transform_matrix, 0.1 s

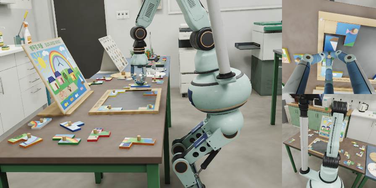R 300 97 62, 1 1 -100, 41 91 1, 6, tips 0 -11 146, 10 6 146, -9 5 146. Base. Camera 142 1630 402, 10 -96 -26, -99 -9 -6
matrix: -0.914 0.406 0.010 0.300 0.406 0.914 0.010 0.097 -0.005 0.014 -1.000 0.062; gripper: 0.006; thumb: 0.000 -0.011 0.146; index: 0.010 0.006 0.146; middle: -0.009 0.005 0.146
base: 0.000 0.000 0.000

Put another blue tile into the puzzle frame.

matrix: -0.918 0.397 0.009 0.301 0.398 0.918 0.002 0.094 -0.007 0.006 -1.000 0.048; gripper: 0.000; thumb: 0.000 0.000 0.140; index: -0.005 -0.003 0.137; middle: 0.007 -0.003 0.137
